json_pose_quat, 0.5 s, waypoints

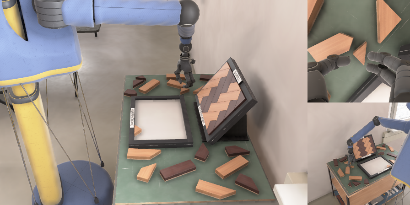R 797 1 69, 0 0 -100, 22 -98 0, 37, tips 0 -31 159, 15 29 160, -15 29 161. Base. Camera 19 -1576 1094, 28 78 -55, 94 -34 0
{"arm": {"position": [0.797, 0.001, 0.069], "rotation": [0.000, -0.994, -0.111, 0.000], "gripper": 0.037, "thumb": [0.000, -0.031, 0.159], "index": [0.015, 0.029, 0.160], "middle": [-0.015, 0.029, 0.161]}, "base": [0.000, 0.000, 0.000]}

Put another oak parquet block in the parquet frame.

{"arm": {"position": [0.798, 0.000, 0.036], "rotation": [0.000, -0.994, -0.111, -0.001], "middle": [-0.015, 0.029, 0.160]}}
